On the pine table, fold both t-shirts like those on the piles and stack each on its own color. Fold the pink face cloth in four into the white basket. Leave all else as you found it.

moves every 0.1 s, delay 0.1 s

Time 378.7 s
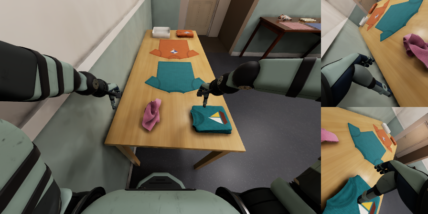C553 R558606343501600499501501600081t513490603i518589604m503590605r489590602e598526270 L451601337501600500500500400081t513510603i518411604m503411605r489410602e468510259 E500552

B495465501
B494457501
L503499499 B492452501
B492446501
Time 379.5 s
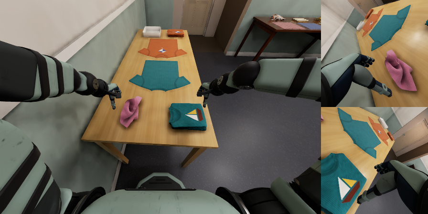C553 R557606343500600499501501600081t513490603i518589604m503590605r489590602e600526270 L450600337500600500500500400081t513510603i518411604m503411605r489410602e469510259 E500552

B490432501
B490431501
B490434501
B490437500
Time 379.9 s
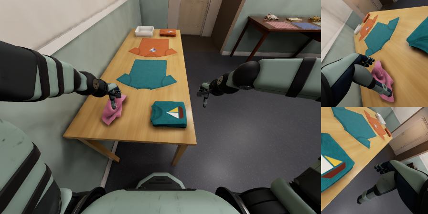C553 R557606343500600499501501600081t513490603i518589604m503590605r489590602e599526270 L450600337500600500500500400081t513510603i518411604m503411605r489410602e469510259 E500552

R498499499 B491440500
B492445501
B493450501
B493457501
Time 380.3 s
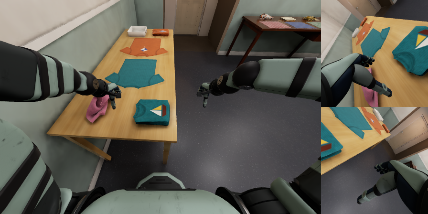C553 R557606343500600499501501600081t513490603i518589604m503590605r489590602e598526270 L450600337500600500500500400081t513510603i518411604m503411605r489410602e468510259 E500552

B495465500
B496472500
B497480500
B498489501
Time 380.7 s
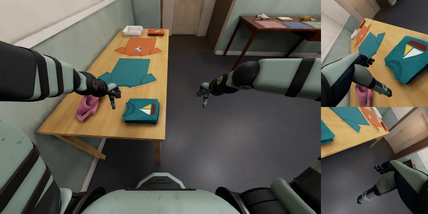C553 R557606343500600499501501600081t513490603i518589604m503590605r489590602e595526270 L450600337500600500500500400081t513510603i518411604m503411605r489410602e465510259 E500552

B499496502
B500496506
B500492513
B501487520
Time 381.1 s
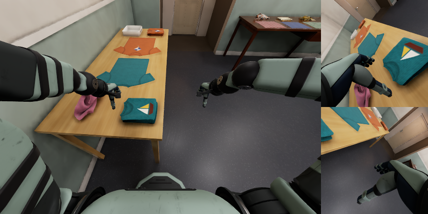C553 R557606343501600499501501600081t513490603i518589604m503590605r489590602e597526271 L450601337501600500500500400081t513510603i518411604m503411605r489410602e467510259 E500552

B501482527
B501477534
B501472542
B501468549
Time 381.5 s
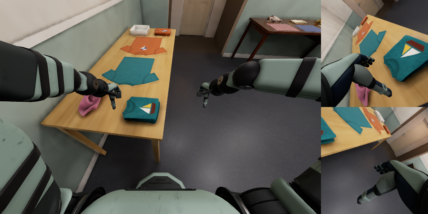C553 R557606343500600499501501600081t513490603i518589604m503590605r489590602e596526270 L450600337500600500500500400081t513510603i518411604m503411605r489410602e466510259 E500552

B501465554
B502461560
B503457566
B503454571
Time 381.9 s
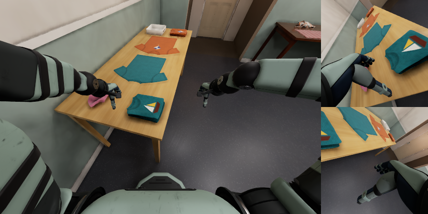C553 R557606343500600499501501600081t513490603i518589604m503590605r489590602e596526271 L450600337501600500500500400081t513510603i518411604m503411605r489410602e466510260 E500552

B503451574
B503449577
B504446582
B504445585
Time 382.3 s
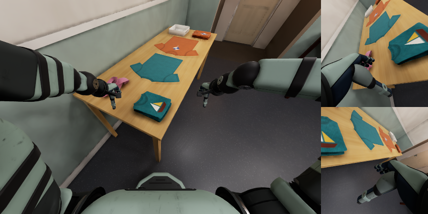C553 R557606343500600499501501600081t513490603i518589604m503590605r489590602e597526273 L450600337500600500500500400081t513510603i518411604m503411605r489410602e468510258 E500552

B505444587
B505443588
B505443588
B504443588
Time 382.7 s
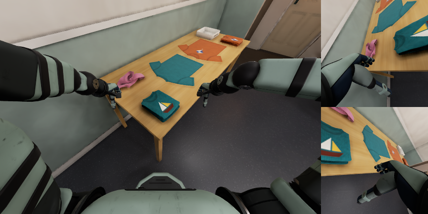C553 R557606343500600499501501600081t513490603i518589604m503590605r489590602e597526274 L450600337500600500500500400081t513510603i518411604m503411605r489410602e467510258 E500552

B504443587
B504443587
B504445584
B504448580
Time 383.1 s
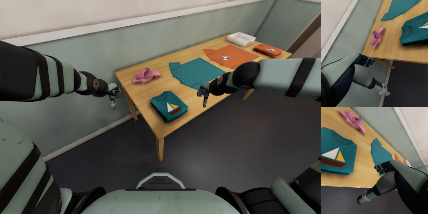C553 R557606343500600499501501600081t513490603i518589604m503590605r489590602e597526273 L450600337500600500500500400081t513510603i518411604m503411605r489410602e467510259 E500552

B504449578
B503452574
B503454571
B503457566
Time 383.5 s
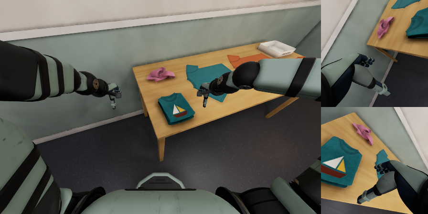C553 R557606343500600499501501600081t513490603i518589604m503590605r489590602e597526273 L450600337500600500500500400081t513510603i518411604m503411605r489410602e467510258 E500552

B502461560
B501464555
B501468548
B501473541
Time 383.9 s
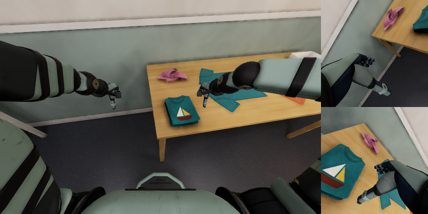C553 R557606343500600499501501600081t513490603i518589604m503590605r489590602e596526272 L450600337500600500500500400081t513510603i518411604m503411605r489410602e466510259 E500552

B501477535
B501482529
B500486521
B500491513
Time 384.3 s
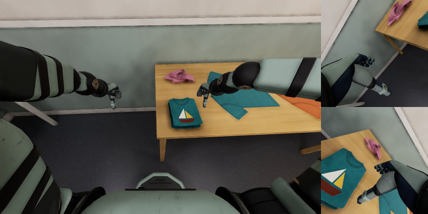C553 R557606343500600499501501600081t513490603i518589604m503590605r489590602e595526270 L450600337500600500500500400081t513510603i518411604m503411605r489410602e465510259 E500552

hold
B500497501
B500493500
B501486501
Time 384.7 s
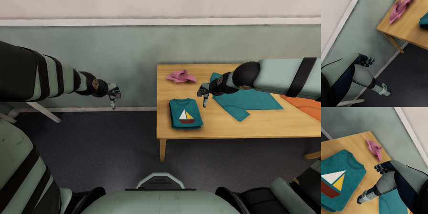C553 R557606343500600499501501600081t513490603i518589604m503590605r489590602e597526270 L450600337501600500500500400081t513510603i518411604m503411605r489410602e467510259 E500552

B502480500
B502474500
B502468500
B503463501
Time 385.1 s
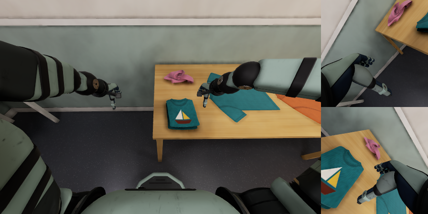C553 R558606343500600499501501600081t513490603i518589604m503590605r489590602e598526270 L450601337501600500500500400081t513510603i518411604m503411605r489410602e468510259 E500552

B503458501
B504454501
B504449500
B504445500
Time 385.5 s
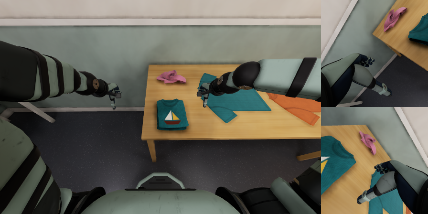C553 R557606343500600499501501600081t513490603i518589604m503590605r489590602e599526270 L450600337501600500500500400081t513510603i518411604m503411605r489410602e469510260 E500552

B504441501
B505436501
B505433501
B505432501
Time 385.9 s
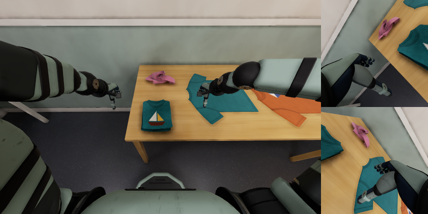C553 R557606343500600499501501600081t513490603i518589604m503590605r489590602e596526270 L450600337500600500500500400081t513510603i518411604m503411605r489410602e466510259 E500552

B505431501
B505430501
B506428501
B506429501
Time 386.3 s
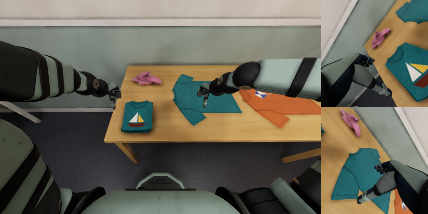C553 R557606343500600499501501600081t513490603i518589604m503590605r489590602e600526270 L450600337500600500500500400081t513510603i518411604m503411605r489410602e470510260 E500552

B505428501
B505430501
B505431501
B505434501
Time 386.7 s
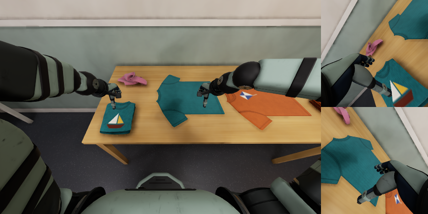C553 R557606343500600499501501600081t513490603i518589604m503590605r489590602e599526270 L450600337500600500500500400081t513510603i518411604m503411605r489410602e469510259 E500552

B505436501
B505439500
B505441500
B504446501
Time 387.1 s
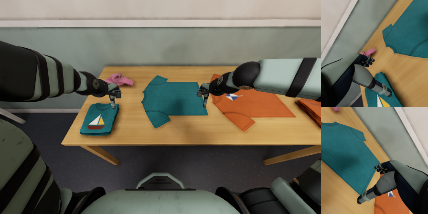C553 R557606343500600499501501600081t513490603i518589604m503590605r489590602e599526270 L450600337500600500500500400081t513510603i518411604m503411605r489410602e468510259 E500552

B504449501
B503454501
B503460500
B502464501
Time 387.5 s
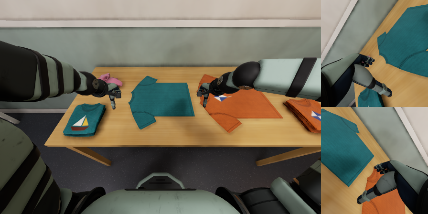C553 R557606343500600499501501600081t513490603i518589604m503590605r489590602e597526270 L450600337500600500500500400081t513510603i518411604m503411605r489410602e467510259 E500552

B502470501
B502475501
B502482500
B501488500
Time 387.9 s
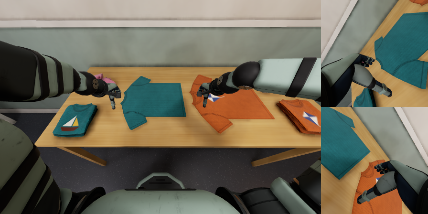C553 R557606343500600499501501600081t513490603i518589604m503590605r489590602e596526270 L450600337500600500500500400081t513510603i518411604m503411605r489410602e466510259 E500552

B500495500
hold
hold
hold
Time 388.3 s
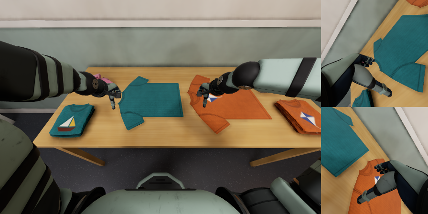C553 R557606343500600499501501600081t513490603i518589604m503590605r489590602e596526270 L450600337500600500500500400081t513510603i518411604m503411605r489410602e465510259 E500552

hold
R496503501t500501500i500499500m500499500r500499500 L502503498t500499500i500501500m500501500r500501500
R489507502t500504501i500496501m500496500r500496500 L504509495t500496501i500504501m500504500r500504500e496500503
R480512505t500507501i500493501m500493500r500493500 L506516493t500493501i500507501m500508500r500508500e493500505
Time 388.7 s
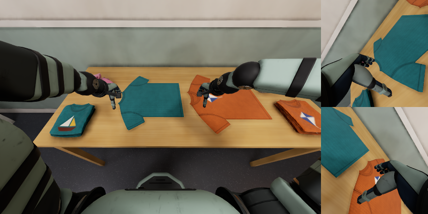C553 R556607343500600499501501600081t513490603i518588605m503589605r489589602e594526272 L451601337500600500500500400081t513510603i518412605m503411605r489411602e465510260 E500552

R474517507t500509501i500491501m500490500r500490500 L507521491t500491501i500509501m500510500r500510500e496502509
R472522507t500511500i500490500m500489500r500489500 L509526490t500489500i500510500m500511500r500511500e494504513
R473525507t500511500i500490500m500489500r500489500 L510529491t500489500i500510500m500511500r500511500e495506516
R476526507t500511500i500489500m500489500r500489500 L510531491t500489500i500511500m500511500r500511500
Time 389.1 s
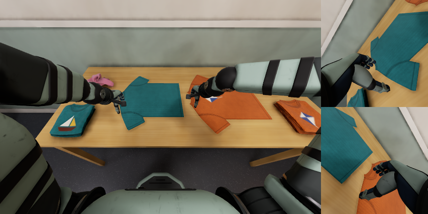C553 R545616347500600499501501600060t513503604i518575605m503576605r490576602e585528282 L455613333500600500500500400060t513497605i518425605m503425605r490424602e463511264 E500552

R479526506t500505500i500498500m500498500r500494500 L508531492t500494500i500503500m500502500r500506500e499511523
R483526505t501520498i500490499m500494499r500495500 L507531493500501500500t501480498i500511499m500506499r500505500e493511526
R485527504t500502500i500499500m500498500r500499500 L506531494500501500500t500498500i500501500m500502500r500501500e495514528
R489528503t500502500i500498500m500499500r500498500 L504532495t500498500i500502500m500502500r500502500
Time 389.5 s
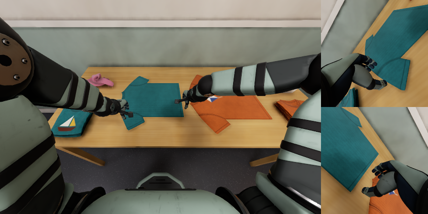C553 R538626349500600499501501600040t513516604i518567605m503570605r490569602e577534291 L458624331500600500500500400039t513484604i518434605m503431605r490431602e462516274 E500552

R493529501t499494500i500501500m500498500 L503532496t499506500i500499500m500502500
R496528500i500499500m500498500 L502532497m500502500
R497525500501499501500 L501529498t500502500
R498520500 L501523497
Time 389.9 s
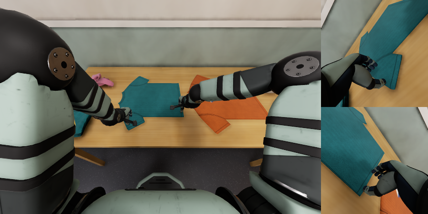C553 R535638350500600500501500600043t512512604i518567605m503567605r490568602e573540297 L459638330500600500500500400042t512488604i518434605m504433605r490432602e464525285 E500552

R499514499 L501515498e495512513
R500506499 L500506499
hold
hold
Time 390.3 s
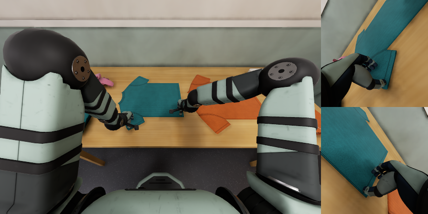C553 R535643350500600500500500600043t512512604i518567605m503567605r490568602e573543298 L459643329500600500500500400042t513488604i518434605m504434605r490433602e462527288 E500552

hold
L500500499
hold
hold
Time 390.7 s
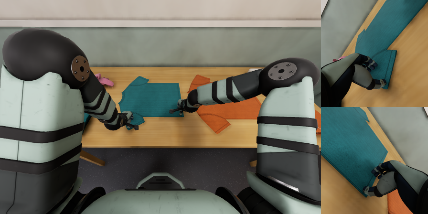C553 R535643350500600500500500600043t512512604i518567605m503567605r490568602e573543298 L459643329500600500500500400042t513488604i518434605m504434605r490433602e462528288 E500552

R499499498 L500499499
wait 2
R500499499
hold
R500501500 L500501500
R500505501 L500505500
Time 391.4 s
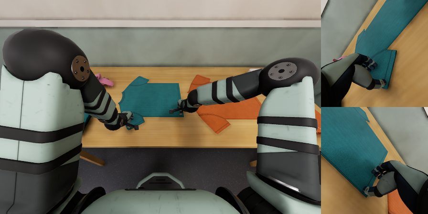C553 R535644350500600500500500600043t512512604i518567605m503567605r490568602e573543298 L459644329500600500500500400042t513488604i518434605m504434605r490433602e462528288 E500552

R500508502500501499500 L499508501
R500508503 L499509502
R499507502 L499507501
R500505500 L499505499
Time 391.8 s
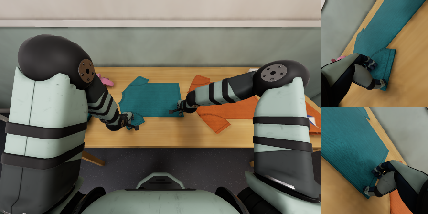C553 R535647351501600500501500600043t512512604i518567605m503567605r490568602e571545300 L459647330500600500500500400042t513488604i518434605m504434605r490433602e462531291 E500552

R500503499 L500503499
R500503499
R499504499
R499504499
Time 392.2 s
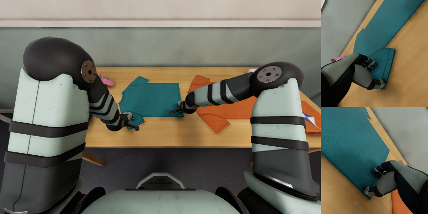C553 R535648352501600501501499600043t512511604i518566605m503567605r490568602e571547301 L459647331500600500500500400042t513489604i518434605m504434605r490433602e462531292 E500552

R500504499 Lm500499501
hold
Rt501501501 Lt500499501i500499501
Rm500500501
L499502499t500499500
Rt501502500 Lt500499500
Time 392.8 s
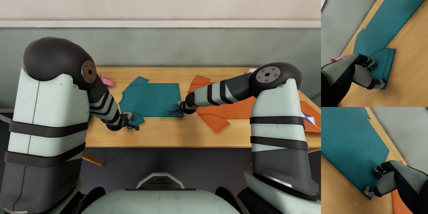C553 R535648352500600501501499600042t512511605i517566605m503566605r490568602e571547302 L459647331500600500500500400042t513488605i518434606m504434605r490433602e462531292 E500552

R500504498499500500500i500501500 Li500499500
Lm499499500
Rm500501500 L500503499500500500500
Li500499499
Rm500501501
R500503499t500504500i500497500m500497500r500496500 L499502499t500496500i500505500m500503500r500504500
Rt500505500i500495500m500495500r500495500 Lt500495500i500505500m501505500r500505500
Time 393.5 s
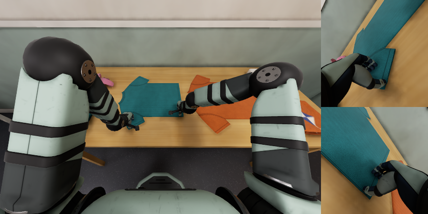C553 R535648352500600501501499600040t512513605i517565605m503566605r490566602e571547301 L459647331500600500500500400040t512487605i517435605m503434605r490434602e462531292 E500552

Rr500495500 Lr500505500
Rt500505500i500495500m500495500r500495500 Lt500495500i500505500m500505500r500505500
Ri500495500m500495500r500495500 Lt500495500i500505500m500505500r500505500
R500503498t500505500i500495500r500495500 Lt500495500i500505500m500505500r500505500
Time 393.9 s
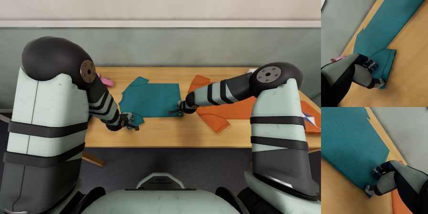C553 R535648352500600500501500600032t512516605i517561605m503561605r490560602e571547301 L459647331500600500500500400033t512485605i517440605m503440605r490440602e462531292 E500552

Rt500505500i500495500m500496500r500495500 Lt500494500i500505500m500505500r500505500
Rt500505500i500495500m500496500r500495500 L500503500t500494499i500505500m500505500r500505500
Rt501505500i500495500m500496500r500495500 Lt500493499i500505500m500505500r500505500
Rt501506500i500495500m500496500r500495500 L500502499t500493500i500505500m500505500r500505500
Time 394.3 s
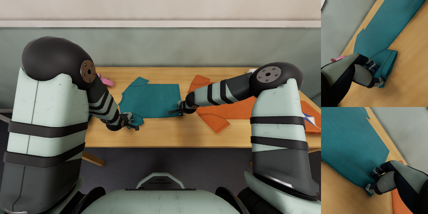C553 R535648352500600500501500600022t512520605i517555605m503555605r490553602e571547301 L459647331500600500500500400022t512481604i517446605m503446605r490447602e462531292 E500552

Rt500506500i500495500m500496501r500495500 Li500505500m500505500r500505500
Rt500506500i500495500m500496501r500494500 Lt501495500i500506500m500505500r500505500
R500503498t500506500i500495500m500495500r500494500 L500503499t501493500i500506500m500505500r500505500
Rt500507500i500494500m500494500r500494500 Lt501492500i500506500m500505500r500505500
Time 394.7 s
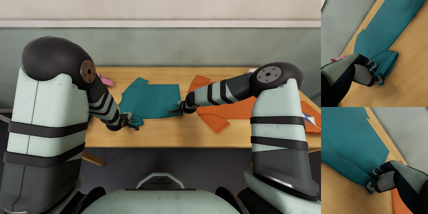C553 R535648352500600500501500600013t512526605i517550606m503551605r490548603e571547301 L459647331500600500500500400014t512477605i518451606m503451605r490452602e462531292 E500552

Rt500507500i500494500m500495500r500494500 Li500506500m500505500r500505500
Rt500507499i500494500m500495500r500494500 L499502499t500492499i500507499m500506500r500506500
Rt500508499i500493499m500494500r500494499 Lt500491499i500507498m500506500r500506500
Rt500508499i500493498m500494499 Lt500492499i500506498m500506499r500506500
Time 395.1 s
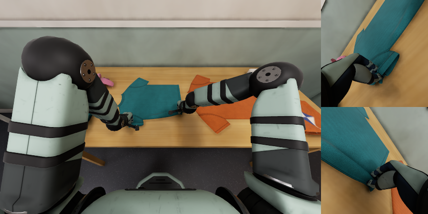C553 R535648352500600500501500600002t512530606i518544606m503545606r489540602e571547301 L459647331500600500500500400000t512471605i518458605m503458606r490459603e462531292 E500552

R501503498t500503499i500493498m500496499 Lt500496499i500501499m500502499
Rt502521492i499488495m501494497r500499500 L500503499t502480492i499511496m501506497
R501503498t505536481i498479490m501489494 Lt505465481i497520490m501511494
Rt507546469i497473484m501485492 L500502499t507456470i496527484m501514491
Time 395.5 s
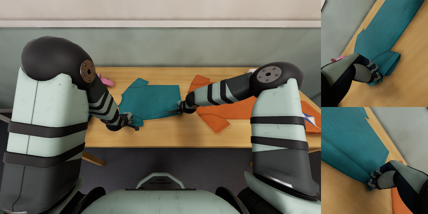C553 R535648352500600500501500600000t513531605i518542606m503544606r489538602e571547301 L459647331500600500500500400000t513469605i519459605m504459605r490462603e462531292 E500552

Lm501514491
Ri497473484
hold
R500503498 Lm502514492
Rt507545469
L499503499
hold
L499502499
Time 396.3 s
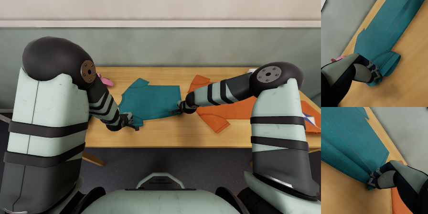C553 R535648352500600500501500600000t513532605i518542606m504544606r489538602e571547301 L459647331500600500500500400000t512468604i518459605m503459605r490462603e462531292 E500552

hold
hold
hold
L499503499
hold
L499502499
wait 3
L499503499
hold
hold
L499502499
hold
Li496527483
hold
hold
R500502498 L499499500
R500500498 L500495501
R500497499 L500488503
R501494499499499501500 L500482505
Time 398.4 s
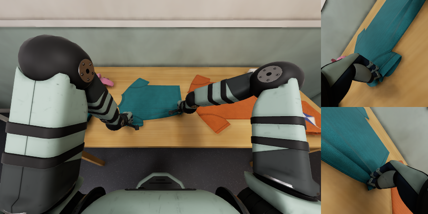C553 R535647351500600500501500600000t513532605i518542606m504544606r489538602e571546300 L459644331500600500500500400000t512467604i518458605m503459605r490462603e462529289 E500552

R501492499497499501500 L500479508498500500500
R501492500496500500500 L500480512496500500500
R500493502495500500500 L500481516495500500500
R500495503494500500500 L500483519495500500500
